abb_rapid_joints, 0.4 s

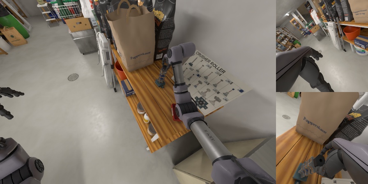R joints 51 19 79 14 -93 1, 665 -419 205, 0 -1 -100, 100 -10 1, 17, tips 15 24 124, 22 69 125, 5 45 62, -12 43 56, -28 40 51. L joints 54 27 96 28 -113 3, 593 424 310, 0 0 -100, -100 0 0, 96, tips 15 12 123, 26 -105 124, 5 -106 125, -16 -106 122, -40 -102 103. Torso joints 801. Base. Camera 226 -25 682, 52 -20 -83, -36 -93 0
T_ROB_R: MoveAbsJ [50.6,18.6,79.4,14.4,-93.2,0.7], vmax, fine, tool0;
T_ROB_R: g_MoveTo 17.4;
T_ROB_R: Set_thumb [15.2,24.5,123.8];
T_ROB_R: Set_index [22.4,68.8,125.4];
T_ROB_R: Set_middle [5.0,44.9,62.3];
T_ROB_R: Set_ring [-11.8,43.3,56.0];
T_ROB_R: Set_little [-27.7,39.9,50.6];
T_ROB_L: MoveAbsJ [54.4,26.9,96.3,28.0,-112.9,3.1], vmax, fine, tool0;
T_ROB_L: g_MoveTo 96.0;
T_ROB_L: Set_thumb [15.0,12.0,123.1];
T_ROB_L: Set_index [25.9,-105.4,124.4];
T_ROB_L: Set_middle [5.0,-106.2,125.3];
T_ROB_L: Set_ring [-16.1,-106.3,121.7];
T_ROB_L: Set_little [-39.7,-102.0,103.2];
Set_torso [801.1];
Set_base [0.0,0.0,0.0];

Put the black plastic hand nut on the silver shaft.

T_ROB_R: MoveAbsJ [50.2,14.6,79.0,0.8,-93.8,14.0], vmax, fine, tool0;
T_ROB_R: g_MoveTo 2.0;
T_ROB_R: Set_thumb [20.9,51.5,114.8];
T_ROB_R: Set_index [20.4,41.4,115.1];
T_ROB_R: Set_middle [5.0,45.0,62.2];
T_ROB_R: Set_ring [-11.7,43.4,56.0];
T_ROB_R: Set_little [-27.3,39.5,51.4];
T_ROB_L: MoveAbsJ [54.4,26.9,96.3,28.0,-113.0,3.1], vmax, fine, tool0;
Set_base [0.1,0.1,0.0];
